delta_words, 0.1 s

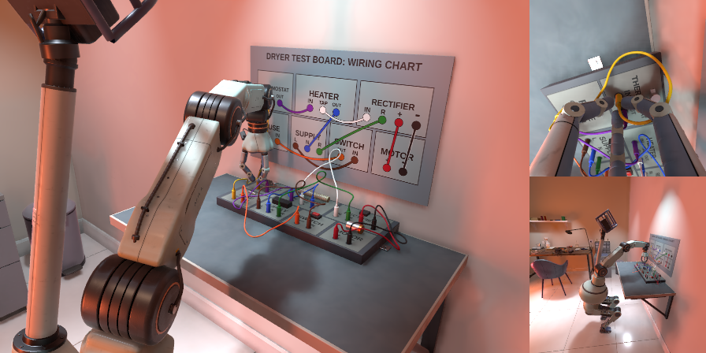R -17 439 1120, 0 100 -1, 100 0 4, 12, tips 0 -15 146, 13 7 145, -12 7 146. Base. Camera 505, 0 36 93, 100 -1 0

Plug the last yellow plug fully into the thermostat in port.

R up 3 open 10t500496500i504502501m496503501
